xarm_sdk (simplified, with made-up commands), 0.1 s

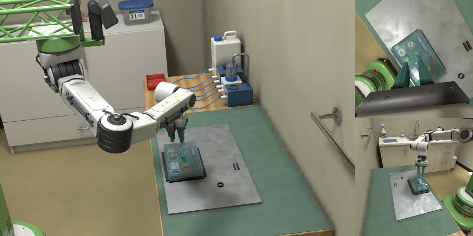R 697 11 929, 11 26 -96, 92 -39 1, 26. Base. Camera 598 -1555 1861, 6 88 -47, 99 -10 -7
arm.set_servo_cartesian([697.0, 10.6, 928.9, 179.6, -16.4, 67.4])
arm.set_gripper_position(234)
base.move(0.0, 0.0, 0.0)

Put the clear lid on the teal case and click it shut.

arm.set_servo_cartesian([695.2, 11.5, 950.1, 179.8, -23.2, 58.3])
